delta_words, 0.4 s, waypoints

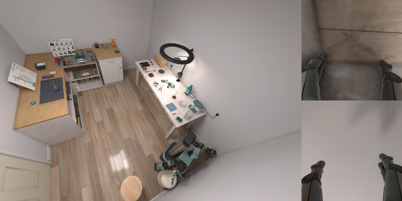R 570 1632 5, 24 39 -89, 97 -5 24, 126, tips 0 -75 146, 12 74 147, -12 74 147. L 1543 2339 484, 8 100 6, -45 -1 89, 126, tips 0 75 146, 12 -74 147, -12 -74 146. Base. Camera 2374, 11 80 60, 99 -14 0

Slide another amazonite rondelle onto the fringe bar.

R right 0 L down 9 near 1t500500500i500500500m500500500 B500500500
